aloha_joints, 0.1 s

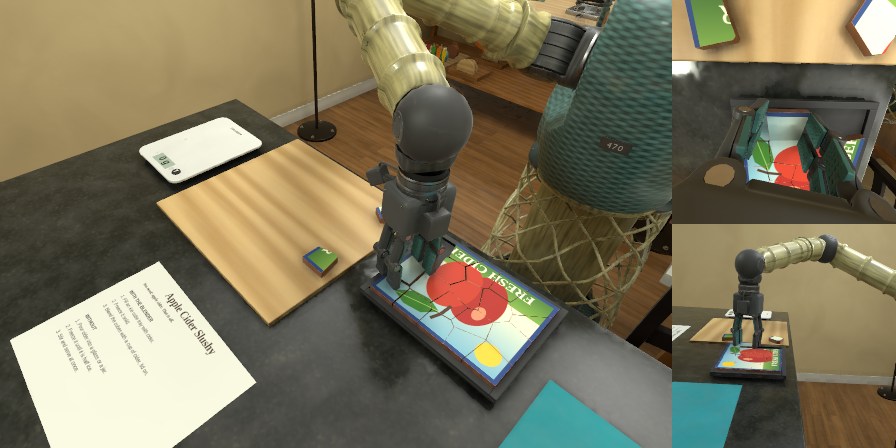R joints 120 37 62 95 -67 -80 -16, 792 -169 43, 1 0 -100, -91 42 -1, 50. Torso joints 593. Camera 1183 5 505, -58 -46 -68, -62 78 0
[2.091, 0.648, 1.086, 1.650, -1.178, -1.392, -0.272, 0.45, 0.593]

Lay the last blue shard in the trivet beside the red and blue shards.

[2.092, 0.647, 1.087, 1.650, -1.177, -1.393, -0.271, 0.58, 0.593]
